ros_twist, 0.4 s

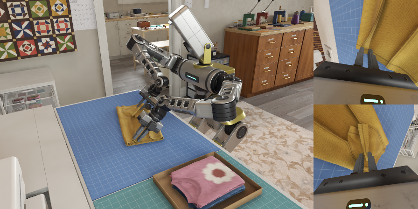R 350 -165 804, 44 -46 -77, 53 -56 64, 13. L 496 107 791, 65 -17 -74, -72 19 -67, 13. Base. Camera 865 993 1395, -43 -80 -42, -87 49 -3

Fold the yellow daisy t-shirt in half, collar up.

right_twist: {linear: {x: -0.021, y: 0.022, z: -0.001}, angular: {x: 0.00, y: 0.00, z: 0.00}}
right_gripper: {position: 0.013}
left_twist: {linear: {x: -0.029, y: 0.008, z: -0.001}, angular: {x: 0.00, y: 0.00, z: 0.00}}
left_gripper: {position: 0.013}
cmd_vel: {linear: {x: 0.000, y: 0.000}, angular: {z: 0.000}}
